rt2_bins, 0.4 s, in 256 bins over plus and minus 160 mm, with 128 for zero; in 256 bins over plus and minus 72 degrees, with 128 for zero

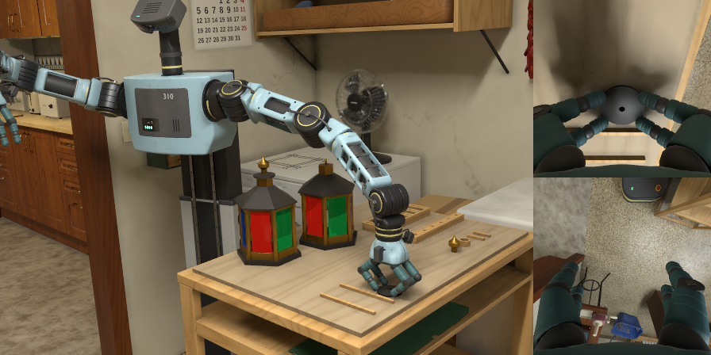R 524 -218 374, 0 0 -100, 0 100 0, 112, tips 19 -66 131, 19 66 131, -19 66 131, -19 -66 131. L 272 735 9, 0 0 -100, 28 96 0, 35, tips 19 25 111, 19 -26 112, -19 -25 111, -19 25 111. Base. Camera 1534 1162 616, -84 -49 -24, -49 87 -6

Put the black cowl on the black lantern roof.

0 128 128 128 128 128 128 0 128 128 128 128 128 128 128 128 128 128 128 128 128 128 131 128 128 128 210 128 127 128 128 129 127 128 129 127 128 127 128 128 128 128
